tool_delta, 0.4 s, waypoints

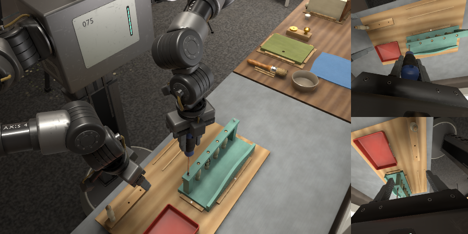R -127 720 442, 19 95 25, -79 0 61, 84. L 25 646 497, -1 100 -1, 89 1 46, 32. Base. Camera 925, -1 74 67, 100 2 0

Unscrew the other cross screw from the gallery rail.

R500499500500500500500 L500500498499500499468 B500500500
